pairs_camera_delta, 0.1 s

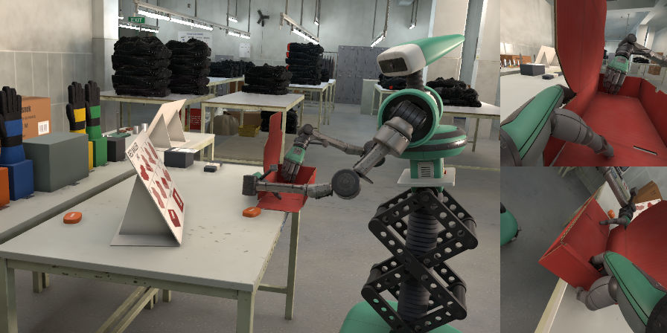R 185 53 2159, -22 94 27, -28 21 -94, 24, tips 16 37 122, 21 76 125, 4 77 124, -12 76 121, -27 80 109. L 73 91 1942, 52 50 69, 37 60 -71, 96, tips 34 13 122, 21 -99 126, 4 -106 125, -13 -107 122, -29 -104 102. Base. Camera 1305, 5 -98 -21

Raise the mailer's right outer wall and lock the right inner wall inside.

R: position x=-1 y=-2 z=-3 rotation rx=-4.4 ry=-1.5 rz=+0.9 grip=-24 thumb thumb_x=+4 thumb_y=+31 thumb_z=-15 index index_x=+0 index_y=-19 index_z=-4 middle middle_x=+0 middle_y=-8 middle_z=-1 ring ring_x=+0 ring_y=-5 ring_z=-1 little little_x=+0 little_y=-3 little_z=+0 | L: position x=+2 y=+10 z=+2 rotation rx=+0.9 ry=+0.4 rz=+1.0 thumb thumb_x=-19 thumb_y=+3 thumb_z=-1 index index_x=+0 index_y=+7 index_z=+2 middle middle_x=+0 middle_y=+0 middle_z=+0 ring ring_x=+0 ring_y=+0 ring_z=+0 little little_x=+0 little_y=+0 little_z=+0 | base forward=+0 left=+0 turn_left=+0.0
